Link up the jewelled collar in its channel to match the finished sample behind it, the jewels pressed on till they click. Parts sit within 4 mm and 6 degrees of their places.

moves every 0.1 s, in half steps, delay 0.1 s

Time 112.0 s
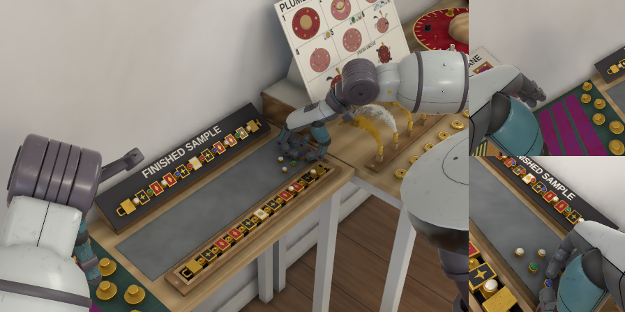C540 R534727514496599490407500536006t524538634i526575636m509554592e674671492 L431654380500600500573500432119t522514652i530370654m506370654e437656263

Rt501504500i501494500
Rt500505500i500494500
Rt500502499i500498499
Rt501504498i501497497m500500498
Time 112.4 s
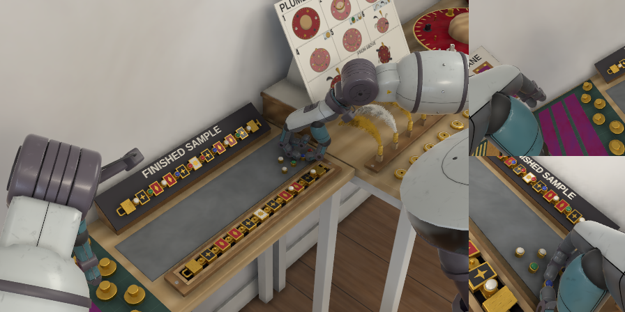C540 R534728514496599490407500536002t524539634i527569636m509554592e673671493 L431654380500600500573500432119t522514652i530370654m506370654e437656263

Rt501507496i501495495m500499496
hold
R502502501t501508497i501493497m500500496
R500492500m500500496
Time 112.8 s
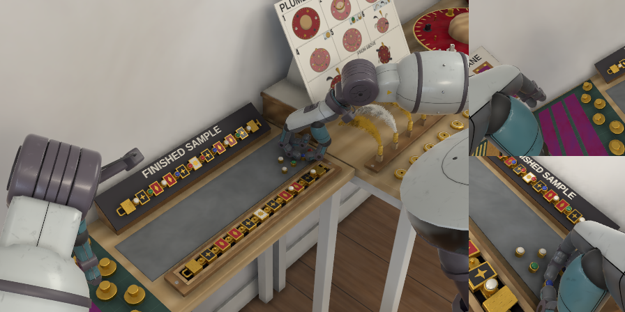C540 R534728514496599490407500536000t524540633i527569635m509553589e673671492 L431654380500600500573500432119t522514652i530370654m506370654e437656263

R499480502m500500496
R499466502m500500496
R500456494499502502500
R494454478500506500500m500500496
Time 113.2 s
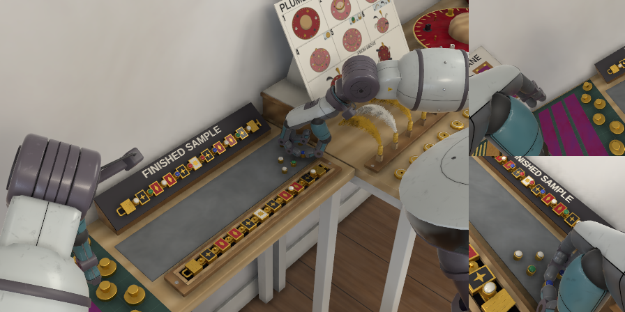C540 R534724514495599490407499536000t524541633i527569636m509553584e674670492 L431654380500600500573500432119t522514652i530370654m506370654e437656263

R481460454500514500500
R467472423500524500500
R455484397500530500500m500501498e462502519
R449492381502536499500e436508529
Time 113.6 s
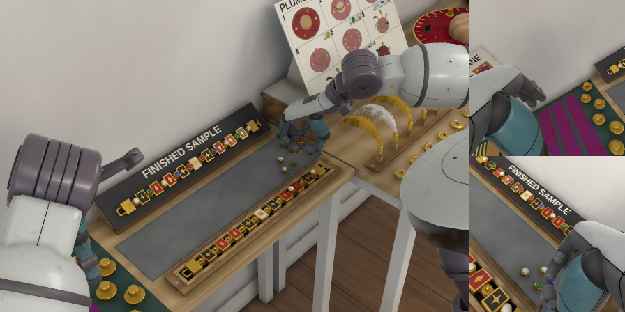C540 R531716505494599490411499545000t523541633i527569636m509553581e672670493 L431654380500600500573500432119t522514652i530370654m506370654e437656263

R448502378502536499500e418518534
R450514385500534500500m500502499e404526534
R459522406500528500500
R472524435500520500500
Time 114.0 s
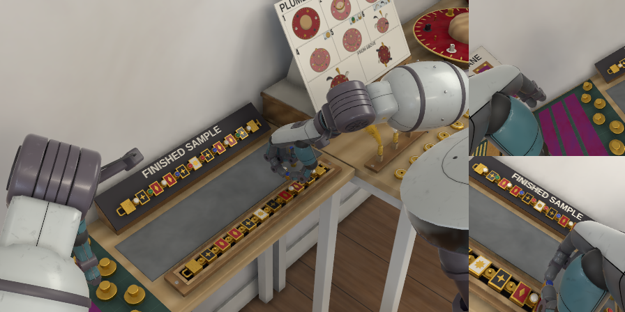C540 R522716484492599492422499563000t523541633i527569636m509554579e657673499 L431654380500600500573500432119t522514652i530370654m506370654e437655263

R485518463501510498500
R494510484
hold
hold
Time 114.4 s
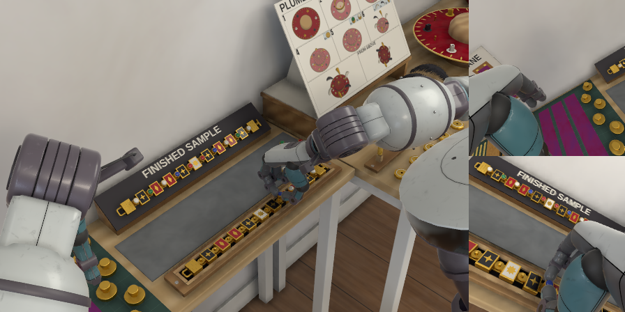C540 R517720472492599493430499572001t523541633i527569636m509556578e647676501 L431654380500600500573500432119t522514652i530370654m506370654e437656263

R497502503
R496504507
R496508507
R498510506t501505499i501494497
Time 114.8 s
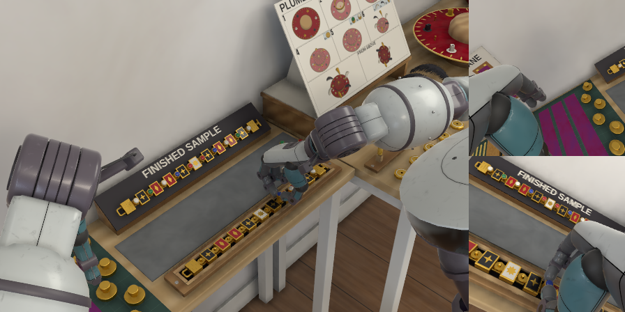C540 R516720472492599493430500572001t523541633i527569636m509556578e647676501 L431654380500600500573500432119t522514652i530370654m506370654e437656263

R499512502t500502499i500498499
R500512500t500499500i500501500
hold
Rt500499500i500501500
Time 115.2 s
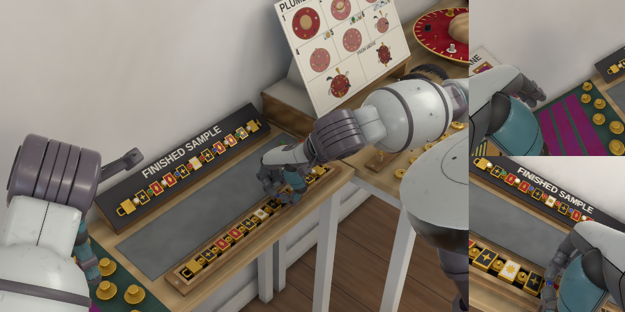C540 R516723473492599493430500572002t523540633i527569636m509556578e647677501 L431654380500600500573500432119t522514652i530370654m506370654e437656263

Rt500499500i500501500
Rt500497500i499503500
Rt501492501i499509499m500499504
Rt501493500i499510499m500498509
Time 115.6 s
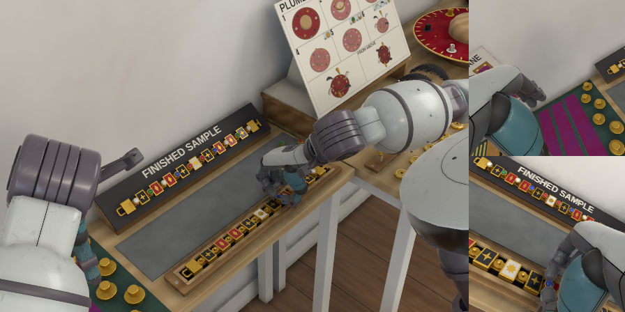C540 R516723473492599493430500572004t523539633i527571636m509556578e647678501 L431654380500600500573500432119t522514652i530370654m506370654e437656263

Rt501497500m500498509
Rt500501500m500499509
R500494500t500503500
R502486499m499501504
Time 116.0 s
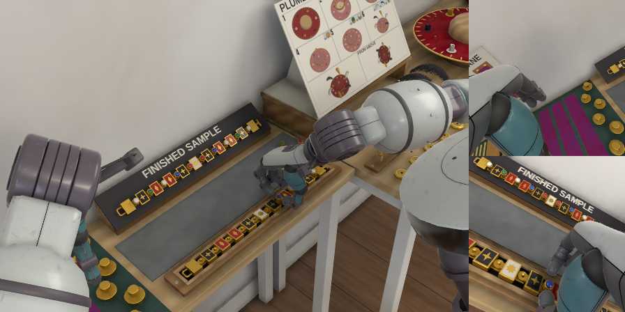C540 R516723473492599493430500572014t524532633i526581635m509554587e647678501 L431654380500600500573500432119t522514652i530370654m506370654e437656263

R499480502t500502500
R493482511
R485488517m500500501
R482498520
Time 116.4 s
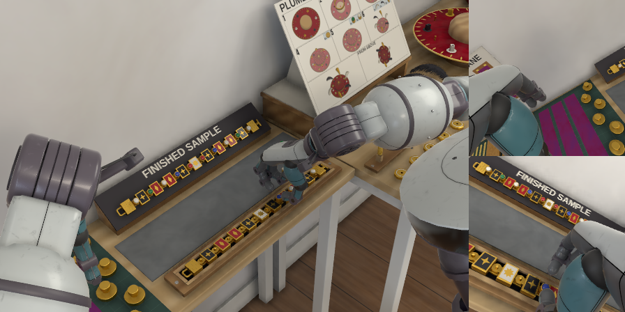C540 R516720474492599493430499572012t524535633i526581635m508555592e647676501 L431654380500600500573500432119t522514652i530370654m506370654e437656263

R485508517
R494518509
R502522501
R505528497
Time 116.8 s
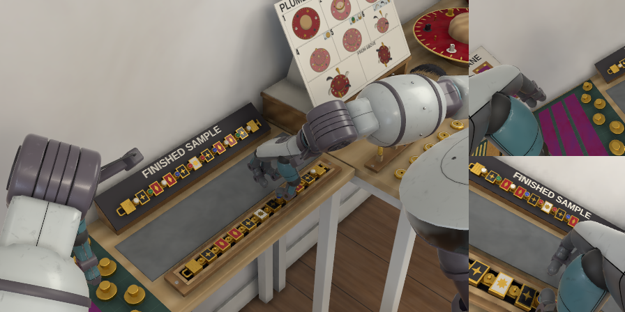C540 R513720477492599493430500572011t524536633i526581635m508554593e645677502 L431654380500600500573500432119t522514652i530370654m506370654e437656263

R505530497500502500500
R502528501
Rt500496505
Rt500495506
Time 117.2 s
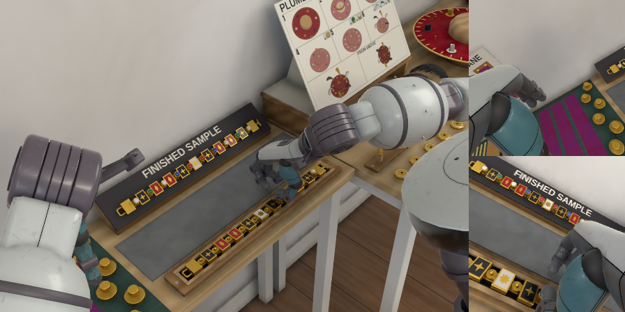C540 R514721476492599493430500572008t524539629i526581635m508554593e646678502 L431654380500600500573500432119t522514652i530370654m506370654e437656263

Rt500494506
R499520502t499493507
R499508502t499493507e502494501
R499492502t499493507
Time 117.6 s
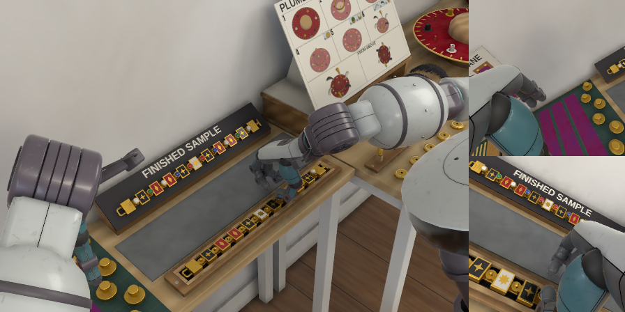C540 R514721476492599492431500572009t525538630i526581635m508554593e645678502 L431654380500600500573500432119t522514652i530370654m506370654e437656263

R503480505502508501500t499492507
R510472509502518501500
R516474519502534501500t500500499
R519484528500548500500t501504496
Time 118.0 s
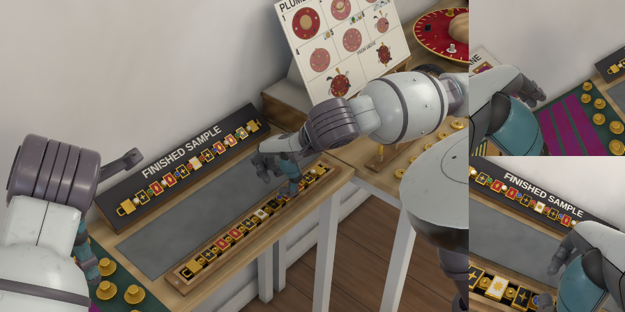C540 R514718477492599493435500576016t524531638i526581635m508554593e645675502 L431654380500600500573500432119t522514652i530370654m506370654e437655263

R523494537500560500500
R524498542500568500500
R526500542501570498500t500502499e454500509
R525502540501570498500e452500508
